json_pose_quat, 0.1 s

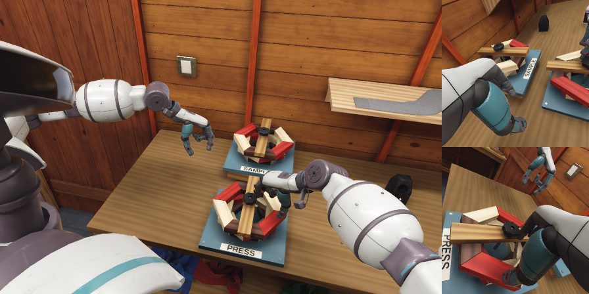R 612 -106 131, 2 14 -99, 16 98 14, 50, tips 21 11 153, 20 108 154, 8 55 93. L 643 224 182, -11 -24 -96, -90 43 -1, 32, tips 21 -22 153, 22 -94 155, 8 -54 93. Base. Camera 3 -376 839, 63 49 -60, 62 -78 1
{"right": {"position": [0.612, -0.106, 0.131], "rotation": [0.007, 0.080, 0.994, 0.069], "gripper": 0.050, "thumb": [0.021, 0.011, 0.153], "index": [0.020, 0.108, 0.154], "middle": [0.008, 0.055, 0.093]}, "left": {"position": [0.643, 0.224, 0.182], "rotation": [0.111, 0.530, -0.838, 0.074], "gripper": 0.032, "thumb": [0.021, -0.022, 0.153], "index": [0.022, -0.094, 0.155], "middle": [0.008, -0.054, 0.093]}, "base": [0.000, 0.000, 0.000]}

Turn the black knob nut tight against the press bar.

{"right": {"position": [0.587, -0.116, 0.130], "rotation": [0.006, 0.079, 0.995, 0.068], "gripper": 0.048, "index": [0.022, 0.104, 0.154]}, "left": {"position": [0.644, 0.224, 0.182], "thumb": [0.021, -0.021, 0.153], "middle": [0.008, -0.054, 0.092]}}
